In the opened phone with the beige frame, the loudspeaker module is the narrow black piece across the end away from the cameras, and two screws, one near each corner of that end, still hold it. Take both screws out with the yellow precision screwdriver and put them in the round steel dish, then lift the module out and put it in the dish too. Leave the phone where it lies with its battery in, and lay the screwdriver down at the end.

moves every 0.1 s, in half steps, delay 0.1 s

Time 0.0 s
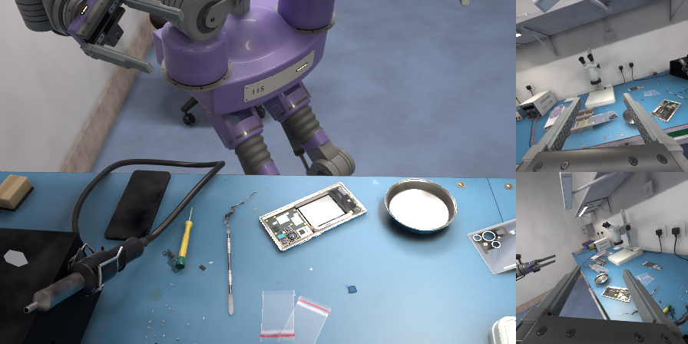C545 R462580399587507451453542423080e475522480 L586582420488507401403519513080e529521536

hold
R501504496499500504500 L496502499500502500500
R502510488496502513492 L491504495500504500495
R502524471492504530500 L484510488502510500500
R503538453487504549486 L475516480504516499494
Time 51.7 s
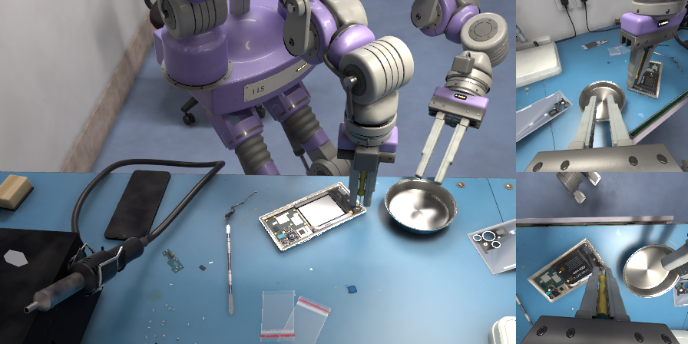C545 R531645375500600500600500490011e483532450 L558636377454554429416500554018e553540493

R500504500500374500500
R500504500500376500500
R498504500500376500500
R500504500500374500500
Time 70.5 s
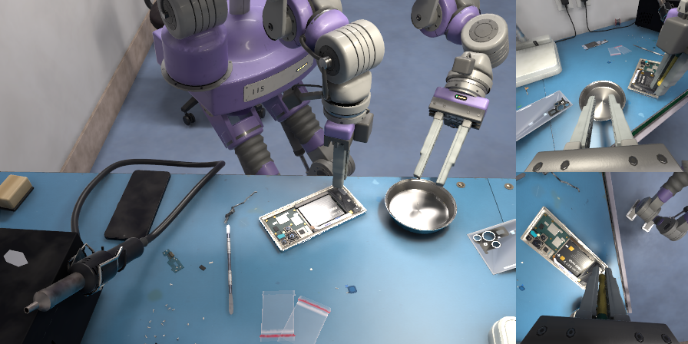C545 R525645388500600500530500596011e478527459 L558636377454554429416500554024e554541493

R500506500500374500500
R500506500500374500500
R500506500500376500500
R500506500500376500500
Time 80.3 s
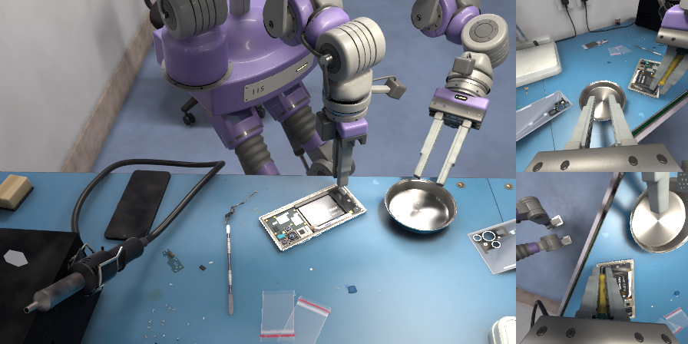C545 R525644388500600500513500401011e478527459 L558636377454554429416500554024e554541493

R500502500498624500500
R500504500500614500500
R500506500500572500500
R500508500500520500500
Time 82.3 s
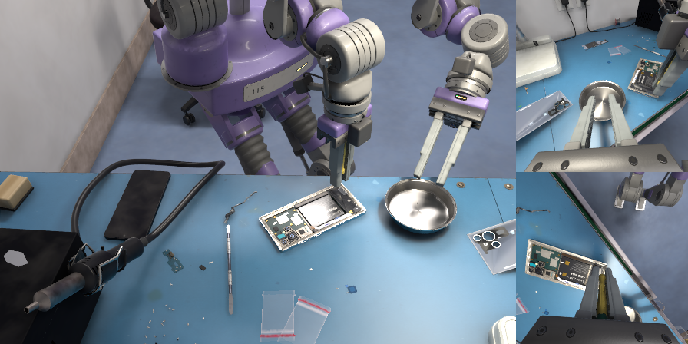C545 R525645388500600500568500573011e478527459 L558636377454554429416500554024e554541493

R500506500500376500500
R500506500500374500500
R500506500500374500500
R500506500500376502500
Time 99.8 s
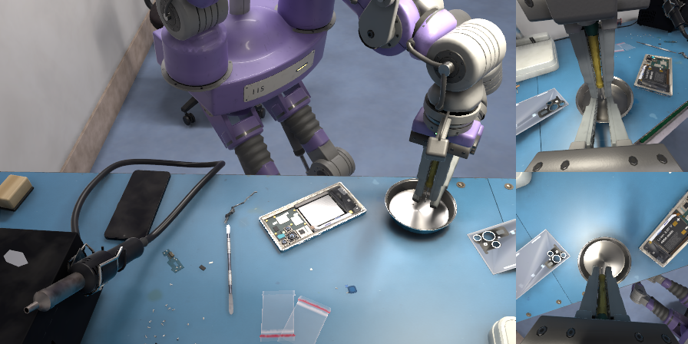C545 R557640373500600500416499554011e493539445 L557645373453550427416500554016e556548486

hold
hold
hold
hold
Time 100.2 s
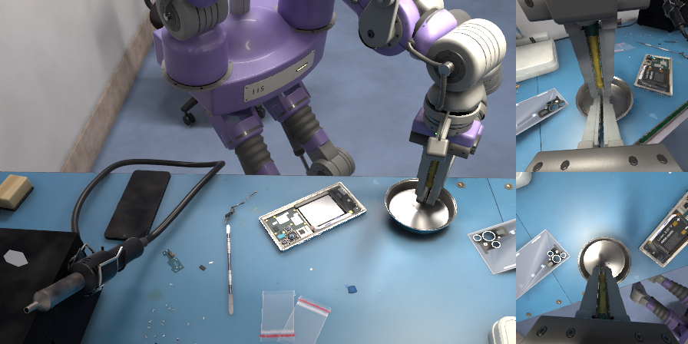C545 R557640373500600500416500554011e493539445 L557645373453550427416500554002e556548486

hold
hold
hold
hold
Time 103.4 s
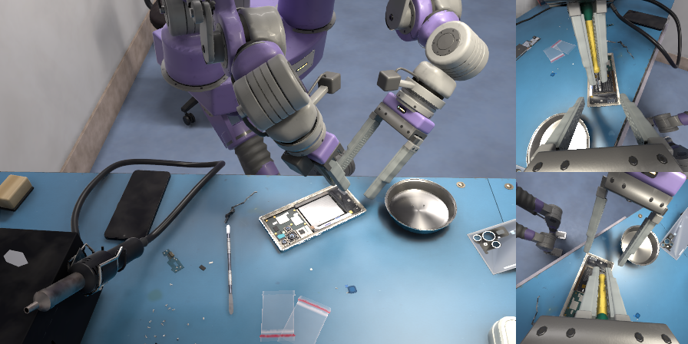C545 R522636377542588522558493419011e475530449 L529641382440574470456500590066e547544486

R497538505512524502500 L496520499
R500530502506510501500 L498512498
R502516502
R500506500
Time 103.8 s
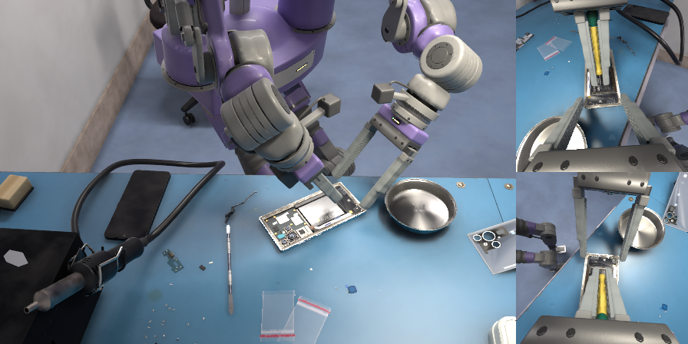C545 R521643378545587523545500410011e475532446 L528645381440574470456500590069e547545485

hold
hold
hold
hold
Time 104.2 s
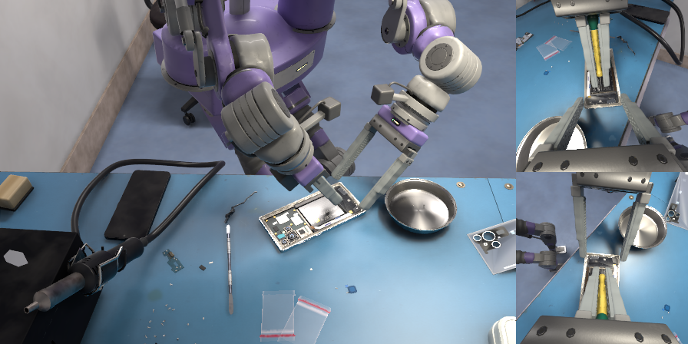C545 R521644378545587523544501410011e475532445 L528645381440574470456500590069e547545484

hold
hold
hold
hold
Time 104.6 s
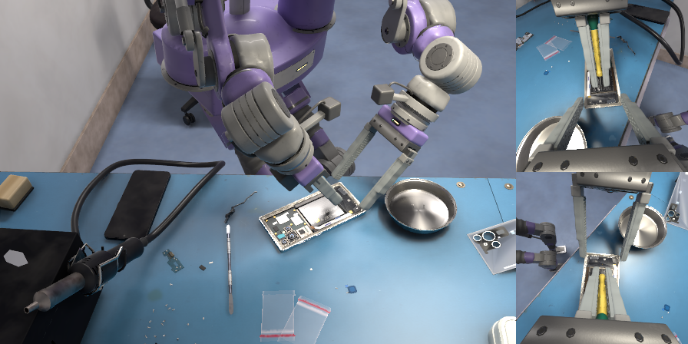C545 R521644378545587523545501410011e475532445 L528645381440574470456500590069e547545484

hold
hold
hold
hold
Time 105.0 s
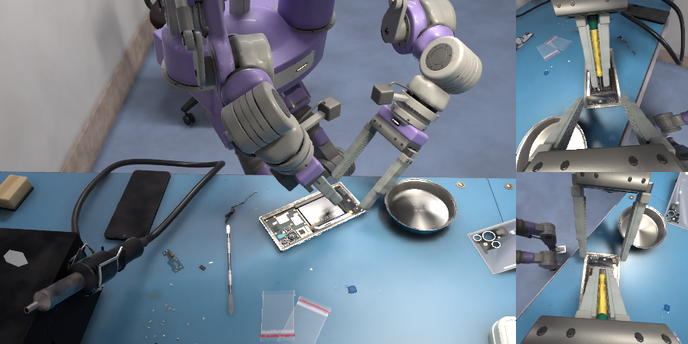C545 R521644378545587523545500410011e475532445 L528645381440574470456500590069e547545484

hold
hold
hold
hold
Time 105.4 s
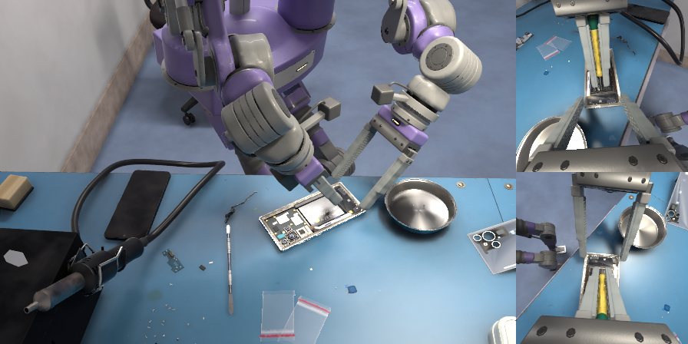C545 R521644378545587523545501410011e475532445 L528645381440574470456500590069e547545484

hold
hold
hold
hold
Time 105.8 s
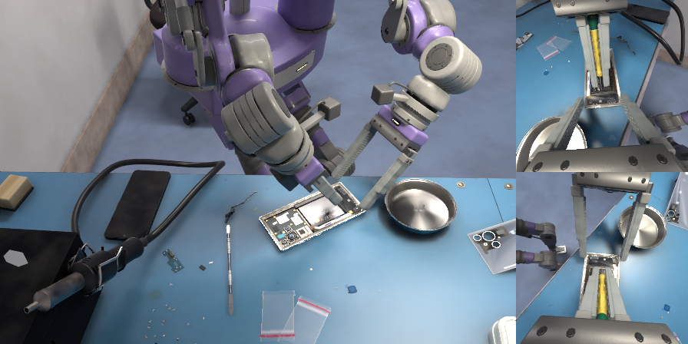C545 R521644378545587523545500410011e475532445 L528645381440574470456500590069e547545484

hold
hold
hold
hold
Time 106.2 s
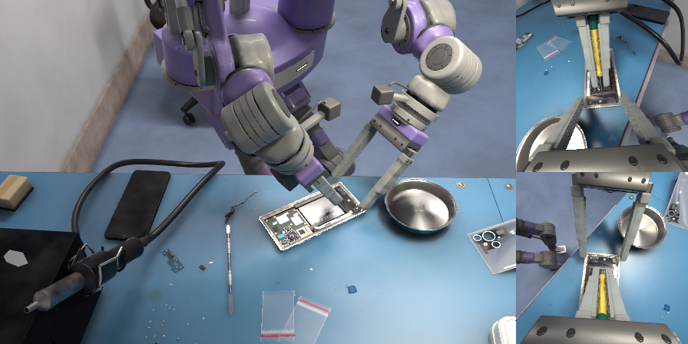C545 R521644378545587523545500410011e475532445 L528645381440574470456500590069e547545484

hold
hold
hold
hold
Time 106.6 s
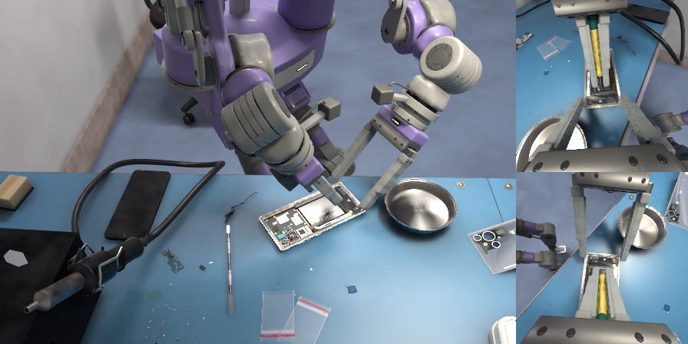C545 R521644378545587523545500410011e475532445 L528645381440574470456500590069e547545484

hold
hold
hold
R500502500 L500506500
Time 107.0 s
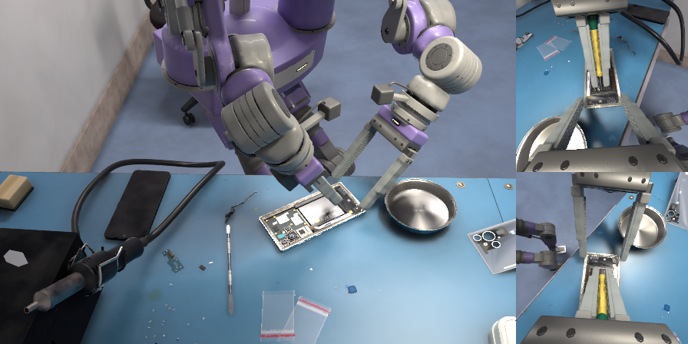C545 R521644378545587523545500410011e475532445 L528645381440574470456500590069e547545484

R500504500 L498510500
R502506502 L498510500
R502506502 L500508500
R502506500 L500506500
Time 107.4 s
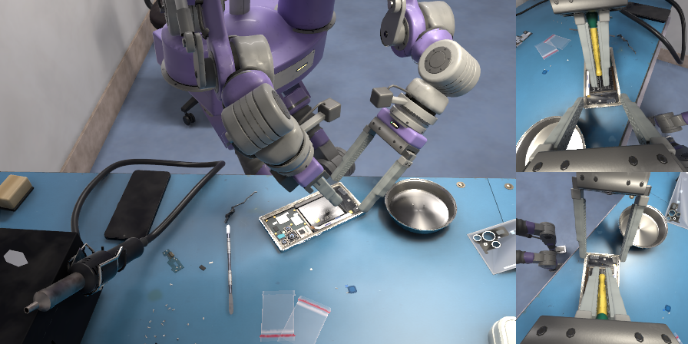C545 R521644378545587523545501410011e475533445 L527646381440574470456500590069e547546484

R500506500 L500506500
R500506500 L500506500
R500506500 L500506500
R498506498501500496500
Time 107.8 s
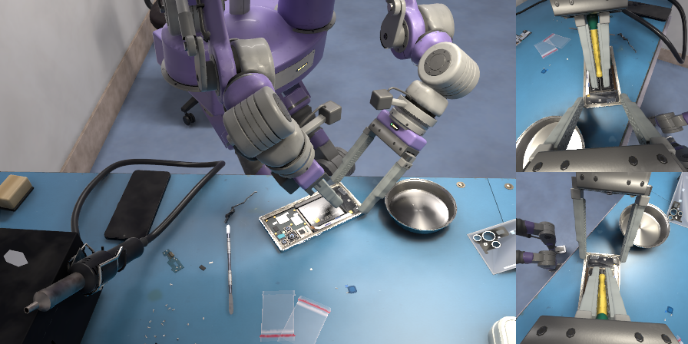C545 R521646378545587523545500410011e476533444 L527647381440574470456500590069e547546483

R498504498503500491500
R498502498507500483500
R498502498512500476500
R498504498514500474500
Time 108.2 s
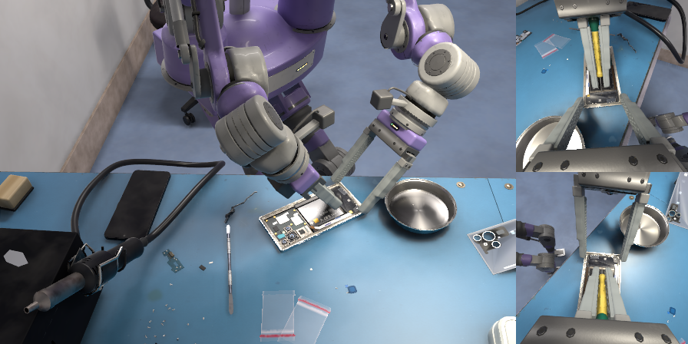C545 R521646378550583525544500410011e475534442 L527647381440574470456500590069e547546483

R500504498512500476500
R502502500508500485500
R504502501
R504500501
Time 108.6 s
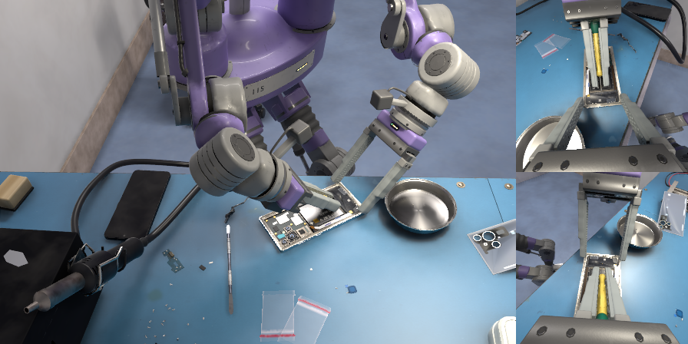C545 R521647378563571531544500410011e474539434 L527647381440574470456500590069e547546483

hold
R502498502
hold
R504496501
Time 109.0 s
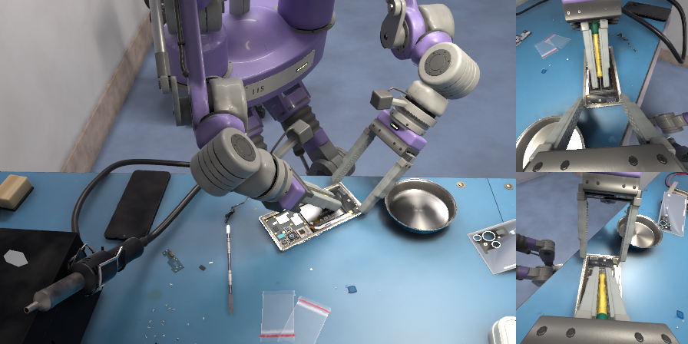C545 R521647378563571531544500410011e474539435 L527647381440574470456500590069e547546483

hold
hold
R502500502
hold
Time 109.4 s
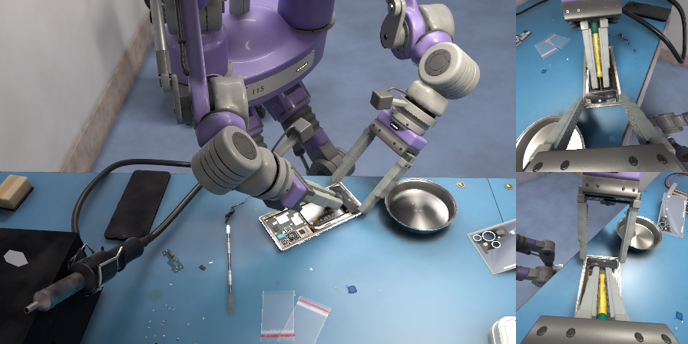C545 R522646378563571531544500410011e474539435 L527647381440574470456500590069e547546483

hold
hold
hold
hold
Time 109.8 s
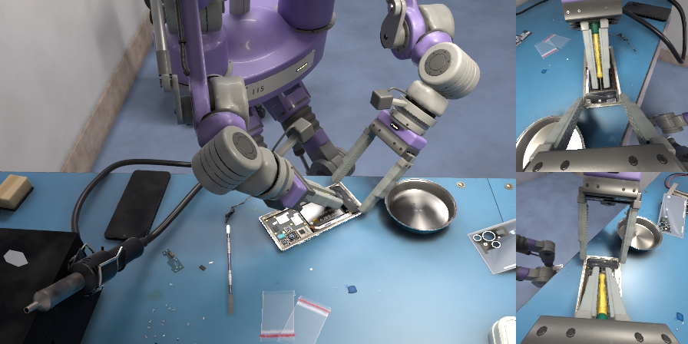C545 R522646379563571531544500410011e474539435 L527647381440574470456500590069e547546483

hold
hold
hold
hold
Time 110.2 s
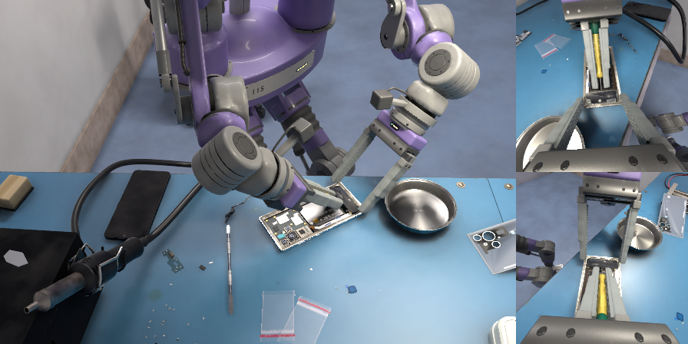C545 R522646379563571531544500410011e474539435 L527647381440574470456500590069e547546483

hold
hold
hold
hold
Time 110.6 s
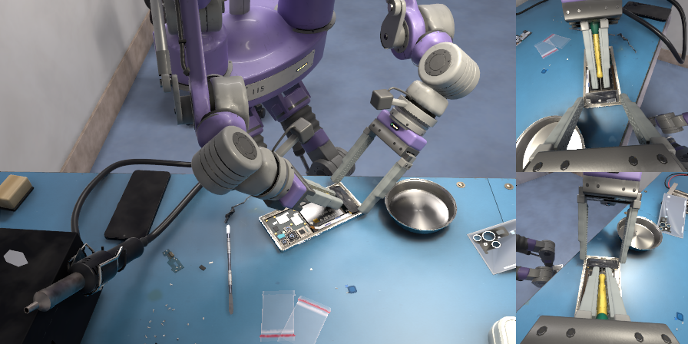C545 R522646378563571531544500410011e474539435 L527647381440574470456500590069e547546483

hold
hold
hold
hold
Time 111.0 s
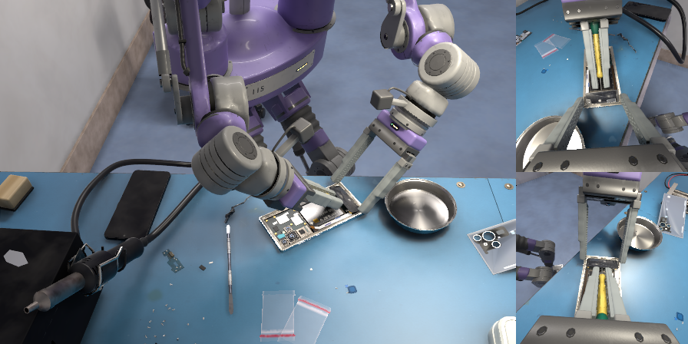C545 R522646378563571531544500410011e474539435 L527647381440574470456500590069e547546483

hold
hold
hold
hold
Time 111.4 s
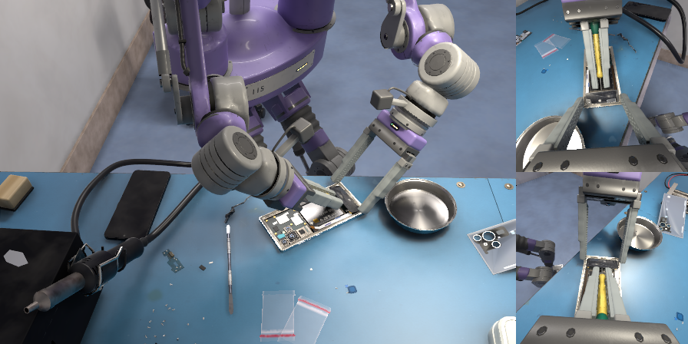C545 R522646378563571531544500410011e474539435 L527647381440574470456500590069e547546483

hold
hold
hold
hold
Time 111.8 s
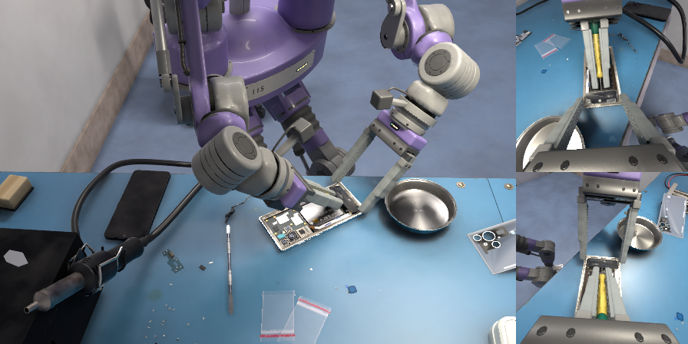C545 R522646378563571531544500410011e474539435 L527647381440574470456500590069e547546483

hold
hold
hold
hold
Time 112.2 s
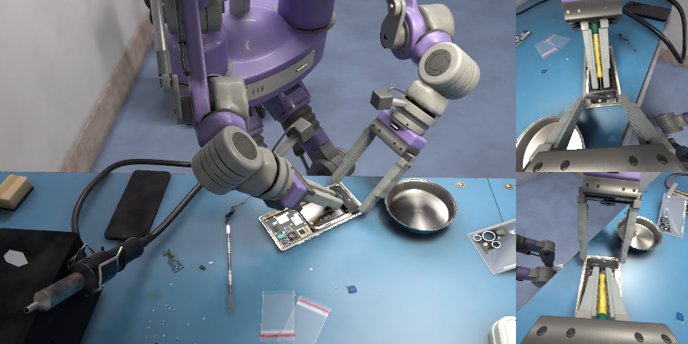C545 R522646378563571531544500410011e474539435 L527647381440574470456500590069e547546483

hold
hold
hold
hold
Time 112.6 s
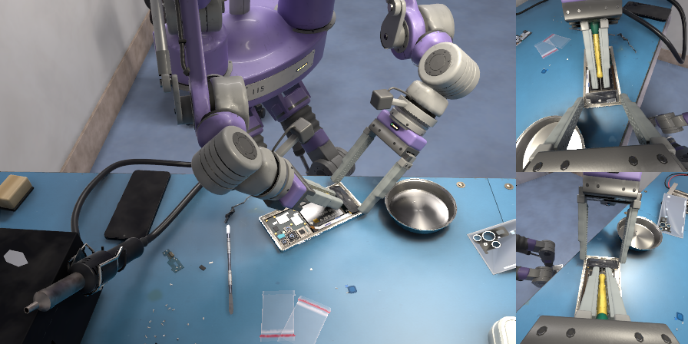C545 R522646378563571531544500410011e474539435 L527647381440574470456500590069e547546483

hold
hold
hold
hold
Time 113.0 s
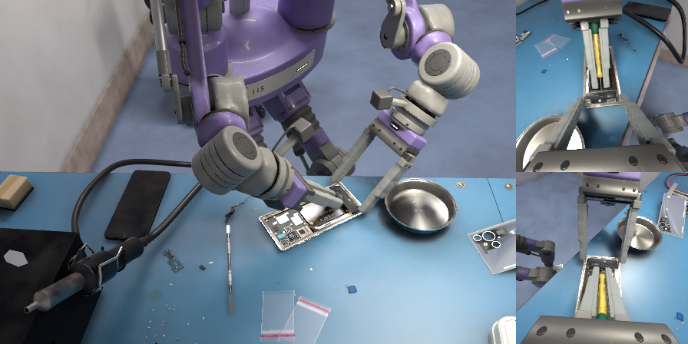C545 R522646378563571531544500410011e474539435 L527647381440574470456500590069e547546483

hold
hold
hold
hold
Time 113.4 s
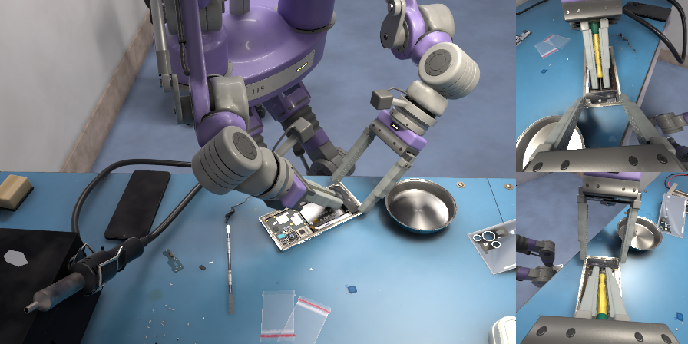C545 R522646378563571531544500410011e474539435 L527647381440574470456500590069e547546483

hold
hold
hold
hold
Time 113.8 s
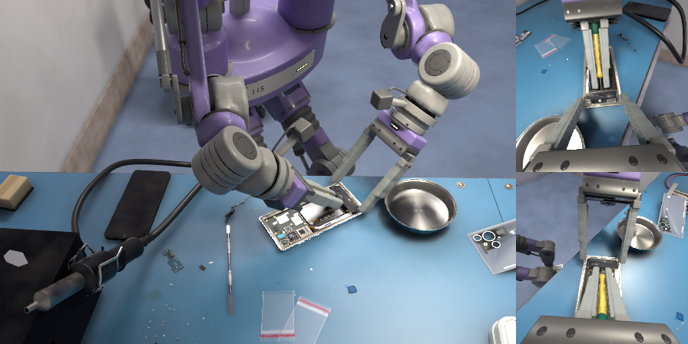C545 R522646378563571531544500410011e474539435 L527647381440574470456500590069e547546483

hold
L500502500502500498503
L498498498
L495496497
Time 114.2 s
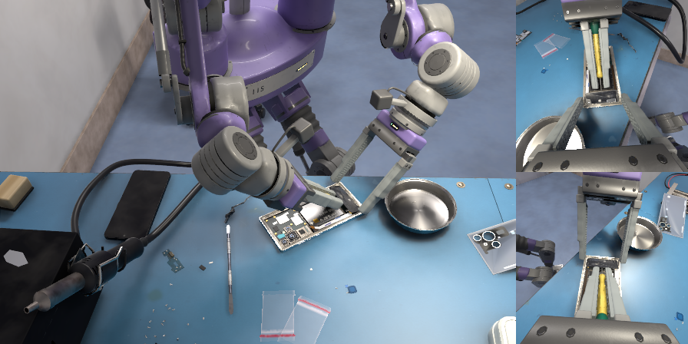C545 R522647378563571531544500410011e474539435 L527647381440574470456500590072e547546483

L491494495
L489496496
L487500494
L489502494
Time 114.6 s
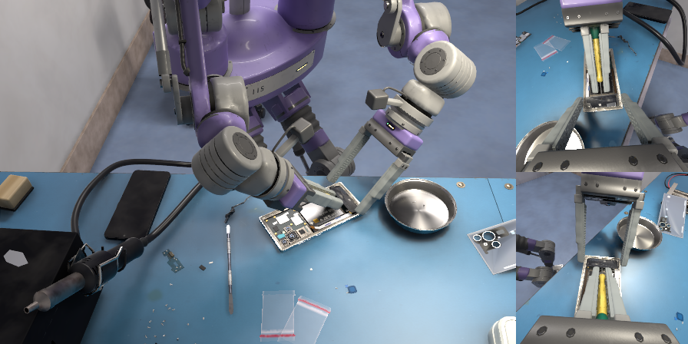C545 R522646378563571531544500410011e474539435 L525646380440575471456500590072e546546483

L491504495
L496504499
L498504500
hold
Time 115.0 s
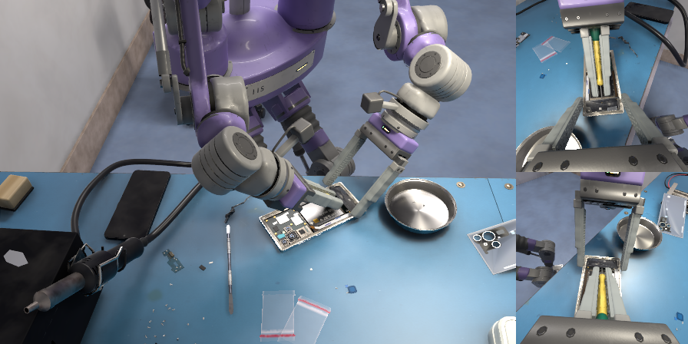C545 R522646378563571531544500410011e474539435 L524647380440575470456500590072e546547483

hold
L500502500500500500489
hold
hold
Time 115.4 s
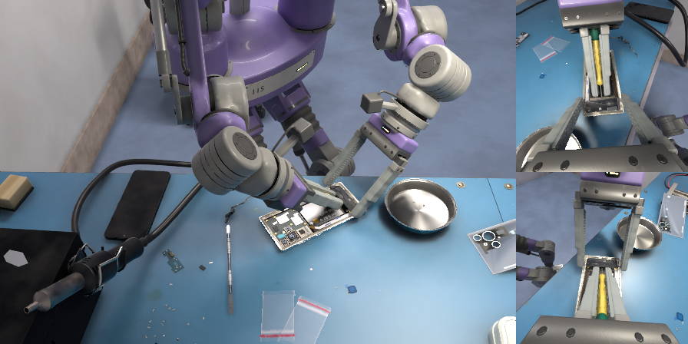C545 R522646378563571531544500410011e474539435 L524647380440574470456500590072e546547483

hold
hold
hold
L500500500500500500495
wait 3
R498498498
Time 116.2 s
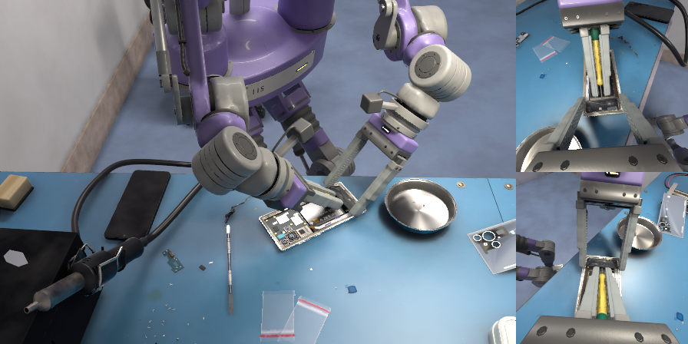C545 R522646378563571531544500410011e474539435 L524647380440575470456500590066e546547483

R495496497
R491490495 L498496498
R489486496 L498494498
R485484494 L496488499
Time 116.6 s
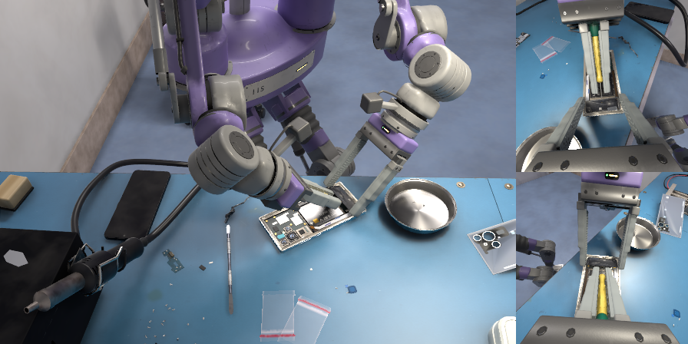C545 R521645378563571531544500410011e474538435 L524647379441575470456500590066e546546483

R482482491 L498480500
R484482490 L500474500
R487486494 L502468502
R491490497 L502468502
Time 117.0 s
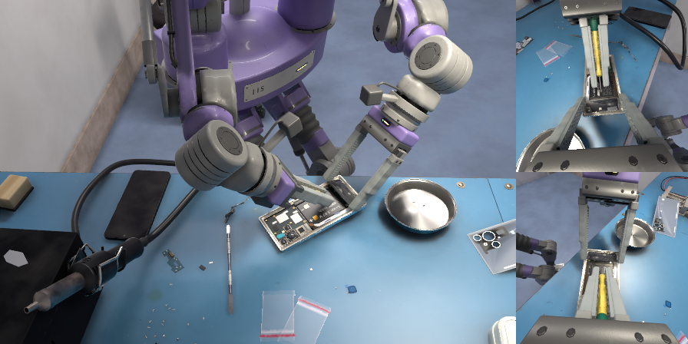C545 R517641376563571531544500410011e472537437 L524643379441575470456500590066e545545484

R493494497 L500472502
L500482500
R498502498
L502494502498500502500
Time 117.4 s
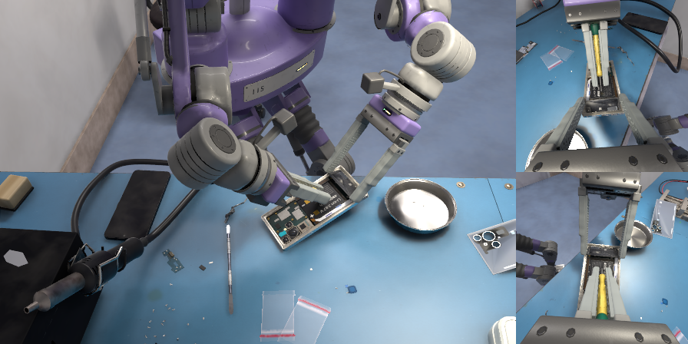C545 R516639376564570532545500410011e472537437 L523638379441575470456500590066e545543486

R500506500
hold
hold
R500504500 L502502500
R500502500 L502510500
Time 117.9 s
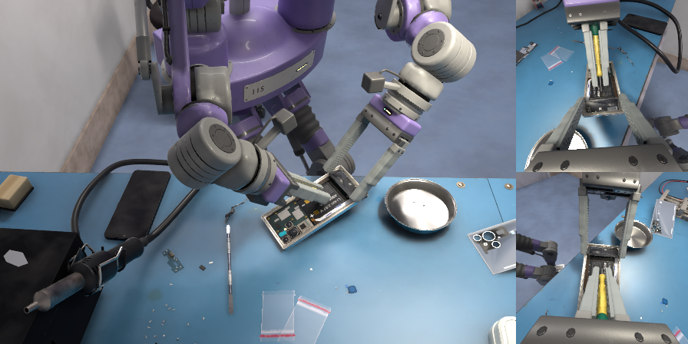C545 R516639376564570532545500410011e472537437 L523638379440574470455500590066e545543486

R502502500499500504500 L502520502
R504502501499500504500 L502526500
R505506503499500504500 L500526500
R507508503498500502500 L500522500
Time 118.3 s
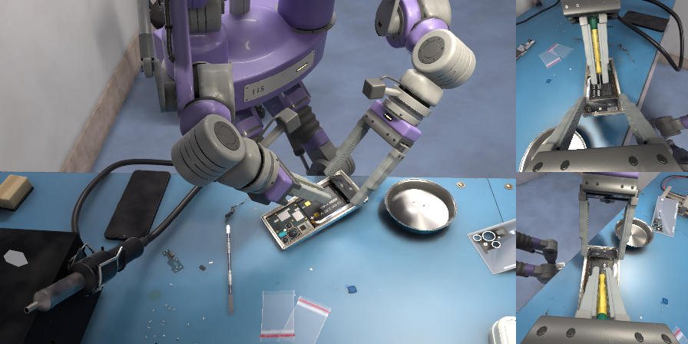C545 R517640376562572531544500410011e472536438 L524642380440574470456500590066e545544485

R507512503497500505500 L500518500
R507514503 L500514500
R507512503499500504500 L500510500
R507510503499500504500 L500508500
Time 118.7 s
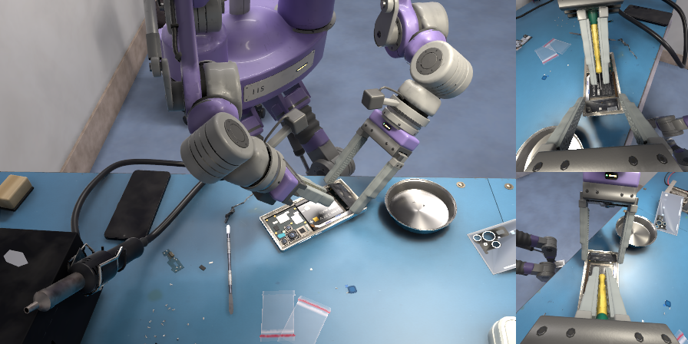C545 R518642376560574530544500410011e473536438 L524646380440574470456500590066e546546483

R505508503497500505500
R504506501 L500502500
R502504502498500502500 L500502500
hold
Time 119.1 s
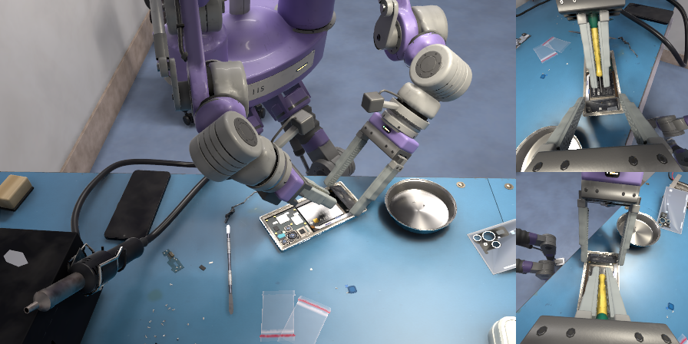C545 R519644377558576529544500410011e474536439 L524647380440574470456500590066e546546483

R500500500
hold
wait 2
R505502503499500504500
R509504505496500511500
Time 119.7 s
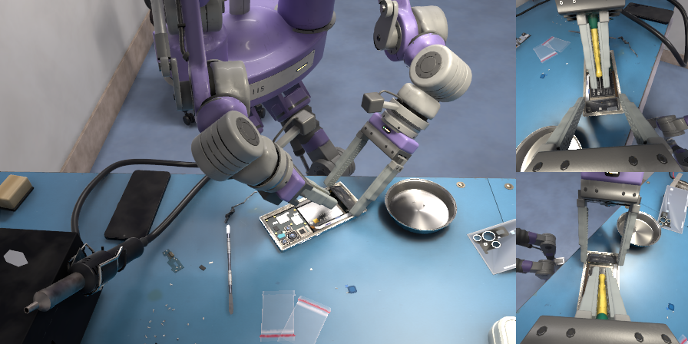C545 R519644377558577528544500410011e474536439 L524647380440574470456500590066e546547483

R509506505494500511500
R507508503495500509500
R504508501
R502508500
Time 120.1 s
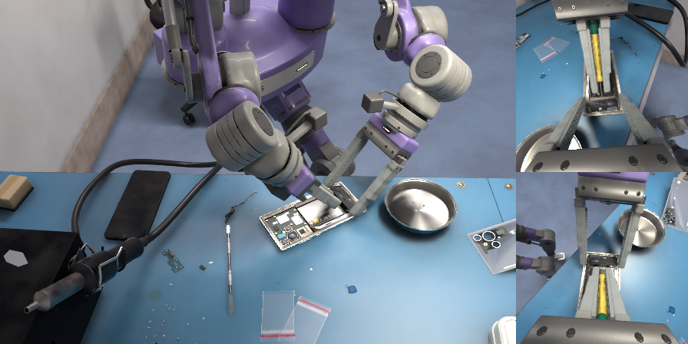C545 R521646378552582526545500411011e475535441 L524647380440574470456500590066e546547483

R500508500
R500506500
hold
hold
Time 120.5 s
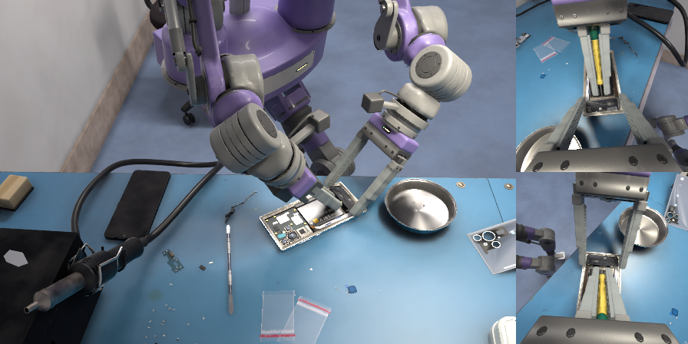C545 R521647378552581526545500410011e475535441 L524647380440574470456500590066e546547483

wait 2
R500504498
L498500498
R500504498498500502500
L496498499
L493498497
hold
